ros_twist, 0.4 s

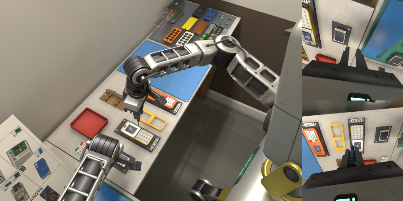R 466 -10 114, -1 0 -100, -33 94 0, 16. L 426 178 61, 20 -7 -98, -22 97 -11, 20. Base. Camera 160 307 759, 38 -48 -79, -76 -65 3

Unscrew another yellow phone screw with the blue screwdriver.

right_twist: {linear: {x: 0.020, y: 0.006, z: -0.003}, angular: {x: 0.00, y: 0.01, z: -2.25}}
right_gripper: {position: 0.000}
left_twist: {linear: {x: 0.000, y: 0.000, z: 0.000}, angular: {x: 0.00, y: 0.00, z: 0.00}}
left_gripper: {position: 0.020}
cmd_vel: {linear: {x: 0.000, y: 0.000}, angular: {z: 0.000}}
